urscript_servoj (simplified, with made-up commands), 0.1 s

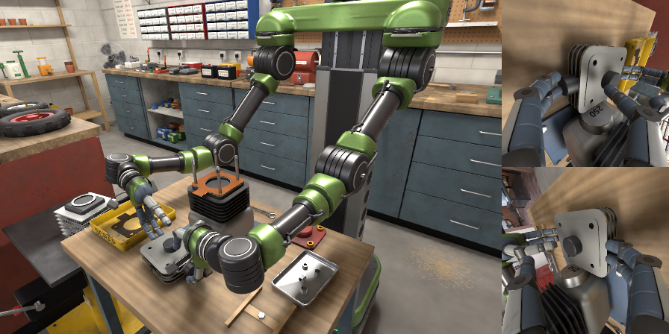R joints 16 38 64 85 -98 101, 697 -183 74, 11 67 -73, -11 -72 -68, 106, tips 0 -86 141, 12 37 148, -12 38 148. L joints -7 53 34 82 -90 87, 716 -62 56, -8 -67 -74, -10 -74 67, 63, tips 0 37 146, 12 -45 152, -12 -42 150. Torso joints 444. Base. Camera 1027 395 549, -71 -56 -44, -61 79 -4
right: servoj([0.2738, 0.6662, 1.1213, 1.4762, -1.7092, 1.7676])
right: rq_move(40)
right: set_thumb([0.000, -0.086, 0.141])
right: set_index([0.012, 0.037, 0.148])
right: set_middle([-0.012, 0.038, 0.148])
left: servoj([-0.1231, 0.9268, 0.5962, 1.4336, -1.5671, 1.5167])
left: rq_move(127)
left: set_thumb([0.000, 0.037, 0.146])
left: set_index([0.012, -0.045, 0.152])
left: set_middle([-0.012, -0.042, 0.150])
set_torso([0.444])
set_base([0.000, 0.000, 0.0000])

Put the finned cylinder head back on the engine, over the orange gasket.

right: servoj([0.2690, 0.6618, 1.1152, 1.4868, -1.7034, 1.7610])
right: rq_move(74)
right: set_thumb([0.000, -0.085, 0.141])
right: set_index([0.012, 0.028, 0.148])
right: set_middle([-0.012, 0.029, 0.149])
left: servoj([-0.1311, 0.9204, 0.6104, 1.4474, -1.5635, 1.5223])
left: rq_move(155)
left: set_index([0.014, -0.029, 0.153])
left: set_middle([-0.012, -0.026, 0.149])
set_base([0.000, 0.000, -0.0004])
